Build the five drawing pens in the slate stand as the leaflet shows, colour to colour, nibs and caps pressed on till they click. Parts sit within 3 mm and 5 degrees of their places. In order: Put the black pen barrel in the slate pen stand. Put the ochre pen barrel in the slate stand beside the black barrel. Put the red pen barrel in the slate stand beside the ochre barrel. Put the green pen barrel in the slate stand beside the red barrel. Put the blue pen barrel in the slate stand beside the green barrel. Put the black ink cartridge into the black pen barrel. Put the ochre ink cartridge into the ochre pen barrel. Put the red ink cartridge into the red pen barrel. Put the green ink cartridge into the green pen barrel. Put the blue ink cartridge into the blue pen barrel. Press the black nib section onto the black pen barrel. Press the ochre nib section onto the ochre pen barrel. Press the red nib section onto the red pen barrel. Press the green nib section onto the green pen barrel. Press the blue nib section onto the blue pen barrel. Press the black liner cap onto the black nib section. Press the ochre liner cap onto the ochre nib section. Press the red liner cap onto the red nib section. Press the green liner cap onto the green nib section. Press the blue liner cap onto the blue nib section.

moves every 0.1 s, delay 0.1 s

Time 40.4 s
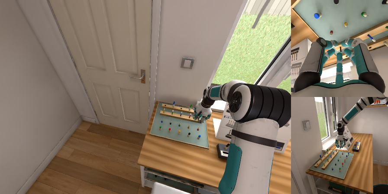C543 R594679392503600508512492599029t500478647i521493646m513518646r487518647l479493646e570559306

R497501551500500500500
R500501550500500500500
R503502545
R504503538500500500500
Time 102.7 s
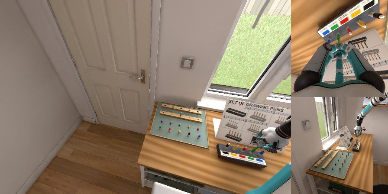C543 R664671335502599510512490599003t500490647i508497648m505507647r495508650l490497647e596551278

hold
hold
hold
R499507499t500505498i492505495m496494496r506490493l506502497
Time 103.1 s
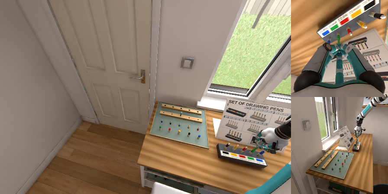C543 R664672335502599510512490599003t500490647i508497648m505507647r495508650l490497647e596551278

R499516500
R499522500m496494496
R500522499l506503497
R499518499
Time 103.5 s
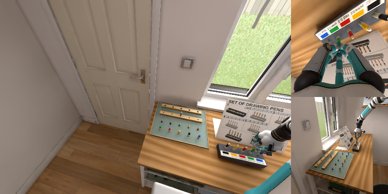C543 R664680336502599510512490599003t500490647i508497648m505507647r494508649l490497647e599554280

R499511499
R499505499
hold
Ri491503495r507490494
